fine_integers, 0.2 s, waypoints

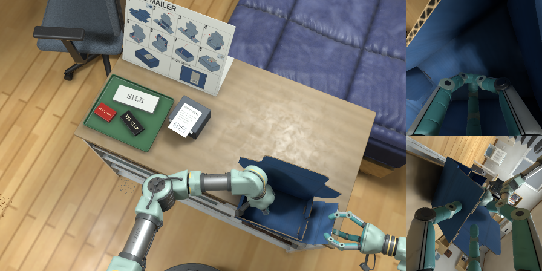R 531 -247 881, -8 92 -37, -3 37 93, 51, tips 0 -34 147, 29 17 146, -29 17 146. L 536 -44 756, 0 -35 -94, -8 93 -35, 0, tips 0 3 144, 5 -5 146, -5 -5 146. Base. Camera 260 64 2052, 30 15 -94, 43 -90 0
53114,-24717,88092,1106,-25641,-17335,5126,0,-3384,14659,2889,1694,14644,-2903,1685,14648,53566,-4443,75633,1249,-30748,5540,0,0,340,14450,513,-478,14630,-487,-492,14603,0,0,0

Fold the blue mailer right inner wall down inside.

54146,-21360,89528,1035,-24845,-18354,5130,0,-3317,14604,2925,1703,14652,-2935,1700,14656,53465,-4492,74882,1253,-30711,5439,3867,0,-2024,12807,-2692,1547,11686,2707,1531,11663,23,-14,-3
